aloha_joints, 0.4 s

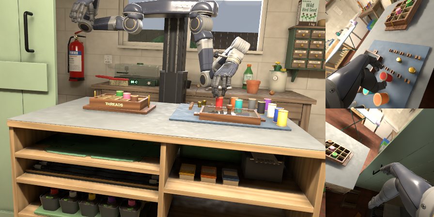R joints 79 94 -47 113 89 -97 34, 405 -310 1280, 0 0 -100, 100 0 0, 96, tips 15 -12 123, 21 106 124, 4 106 125, -13 107 122, -28 104 102. L joints 63 20 -19 102 40 -99 -51, 405 395 978, 0 0 -100, -93 36 0, 39, tips 15 -20 124, 24 -74 126, 6 -74 126, -10 -40 66, -21 -39 59. Torso joints 686. Base. Camera 1576 576 1115, -92 -35 -18, -36 93 5
[1.097, 0.345, -0.334, 1.772, 0.698, -1.726, -0.884, 0.41, 0.015, -0.020, 0.124, 0.024, -0.074, 0.126, 0.006, -0.074, 0.126, -0.010, -0.040, 0.066, -0.021, -0.039, 0.059, 1.375, 1.640, -0.822, 1.967, 1.559, -1.701, 0.592, 1.00, 0.015, -0.012, 0.123, 0.021, 0.106, 0.124, 0.004, 0.106, 0.125, -0.013, 0.107, 0.122, -0.028, 0.104, 0.102, 0.686, 0.000, 0.000, 0.000]

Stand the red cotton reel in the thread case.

[1.100, 0.305, -0.336, 1.752, 0.677, -1.680, -0.916, 0.41, 0.015, -0.019, 0.124, 0.024, -0.074, 0.126, 0.006, -0.075, 0.126, -0.010, -0.040, 0.066, -0.021, -0.039, 0.059, 1.375, 1.640, -0.822, 1.967, 1.559, -1.700, 0.592, 1.00, 0.015, -0.012, 0.123, 0.021, 0.106, 0.124, 0.004, 0.106, 0.125, -0.013, 0.107, 0.122, -0.028, 0.104, 0.102, 0.686, 0.000, 0.000, 0.000]
